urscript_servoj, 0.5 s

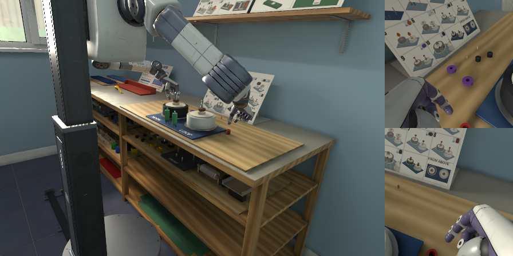R joints 13 58 -40 105 48 -34 46, 497 -242 881, -1 44 -90, 100 0 0, 15, tips 15 26 124, 15 67 125, 6 44 73, -10 40 65, -21 39 59. L joints 22 48 -31 82 91 -55 -21, 524 269 882, -22 -39 -89, -87 50 0, 13, tips 15 -26 123, 16 -66 124, 6 -43 73, -10 -40 65, -21 -39 59. Torso joints 811. Base. Camera -333 -915 1208, 62 71 -33, 77 -64 5
servoj([0.2294, 1.0060, -0.7000, 1.8389, 0.8312, -0.5976, 0.8066]) # right
rq_move(216) # right
set_thumb([0.015, 0.026, 0.124]) # right
set_index([0.015, 0.067, 0.125]) # right
set_middle([0.006, 0.044, 0.073]) # right
set_ring([-0.010, 0.040, 0.065]) # right
set_little([-0.021, 0.039, 0.059]) # right
servoj([0.3828, 0.8428, -0.5497, 1.4380, 1.5809, -0.9628, -0.3694]) # left
rq_move(219) # left
set_thumb([0.015, -0.026, 0.123]) # left
set_index([0.016, -0.066, 0.124]) # left
set_middle([0.006, -0.043, 0.073]) # left
set_ring([-0.010, -0.040, 0.065]) # left
set_little([-0.021, -0.039, 0.059]) # left
set_torso([0.811])
set_base([0.000, 0.000, 0.0000])

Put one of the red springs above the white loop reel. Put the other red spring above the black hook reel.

servoj([0.2271, 0.9828, -0.7108, 1.8021, 0.8232, -0.5761, 0.7892]) # right
rq_move(204) # right
set_thumb([0.014, 0.023, 0.125]) # right
set_index([0.015, 0.070, 0.125]) # right
set_middle([0.006, 0.044, 0.074]) # right
set_ring([-0.010, 0.041, 0.066]) # right
set_little([-0.021, 0.039, 0.060]) # right
servoj([0.3776, 0.8234, -0.5550, 1.4056, 1.5727, -0.9507, -0.3996]) # left
rq_move(206) # left
set_thumb([0.015, -0.023, 0.125]) # left
set_index([0.015, -0.071, 0.126]) # left
set_middle([0.006, -0.043, 0.074]) # left
set_ring([-0.010, -0.041, 0.066]) # left
set_little([-0.021, -0.039, 0.060]) # left
set_base([0.000, 0.000, 0.0001])
